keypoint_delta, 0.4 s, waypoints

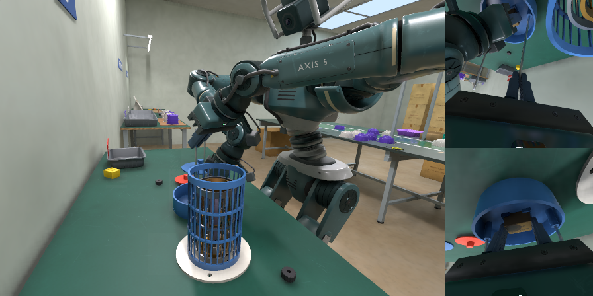R -49 283 569, -50 87 5, -7 1 -100, 49. L -60 110 503, -53 69 49, -67 1 -74, 5. Base. Camera 320, 1 24 97, 100 -4 0

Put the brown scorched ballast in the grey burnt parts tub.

R502486499499500488500499507 L502508502503502501497503494 B500500500
